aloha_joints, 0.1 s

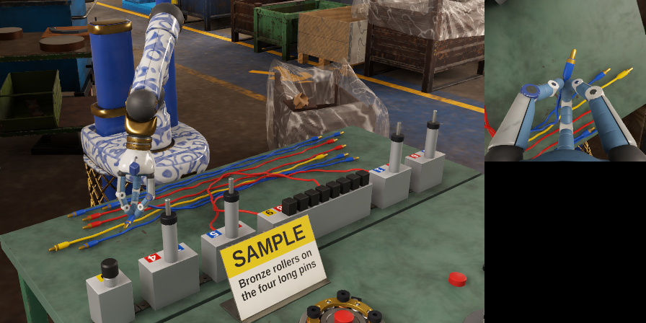R joints 3 33 -35 96 17 41 110, 519 -300 97, 16 -25 -95, -89 -46 -2, 0, tips 0 -11 147, 6 4 148, -2 4 144. Torso joints 504. Base. Camera 1652 -839 764, -73 56 -40, 61 79 -1
[0.060, 0.582, -0.619, 1.672, 0.290, 0.718, 1.922, 0.00, 0.000, -0.011, 0.147, 0.006, 0.004, 0.148, -0.002, 0.004, 0.144, 0.504, 0.000, 0.000, 0.000]

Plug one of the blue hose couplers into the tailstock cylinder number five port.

[0.070, 0.536, -0.562, 1.704, 0.286, 0.690, 1.800, 0.40, 0.000, 0.030, 0.112, -0.038, -0.022, 0.090, 0.034, -0.020, 0.098, 0.504, 0.000, 0.000, 0.000]
